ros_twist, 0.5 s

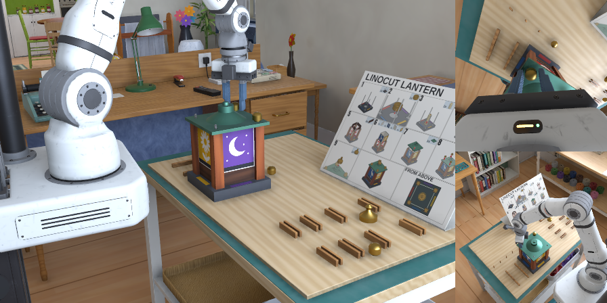R 480 194 1026, 0 0 -100, 71 -70 0, 32. Base. Camera -30 -1060 1368, 34 88 -33, 93 -37 -3

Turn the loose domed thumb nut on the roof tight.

twist: {linear: {x: 0.000, y: 0.000, z: 0.000}, angular: {x: 0.00, y: 0.00, z: 2.22}}
gripper: {position: 0.032}
cmd_vel: {linear: {x: 0.000, y: 0.000}, angular: {z: 0.000}}
